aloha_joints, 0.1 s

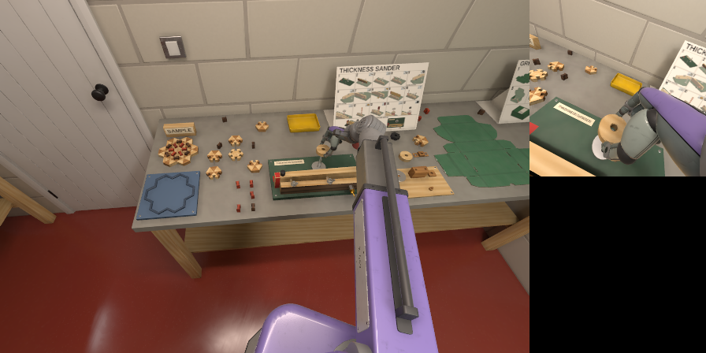R joints -7 87 147 31 -60 -20, 732 199 133, -18 30 -94, 91 42 -3, 26, tips 15 13 122, 15 75 123, 7 32 70, -8 29 64, -17 31 57. Torso joints 696. Base. Camera 27 196 828, 57 20 -80, 33 -94 0
[-0.124, 1.513, 0.147, 0.539, -1.040, -0.351, 0.28, 0.015, 0.013, 0.122, 0.015, 0.075, 0.123, 0.007, 0.032, 0.070, -0.008, 0.029, 0.064, -0.017, 0.031, 0.057, 0.696, 0.000, 0.000, 0.000]

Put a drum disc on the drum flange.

[-0.124, 1.507, 0.148, 0.541, -1.034, -0.355, 0.11, 0.016, 0.031, 0.119, 0.017, 0.054, 0.120, 0.007, 0.033, 0.070, -0.008, 0.029, 0.063, -0.016, 0.031, 0.058, 0.696, 0.000, 0.000, 0.000]
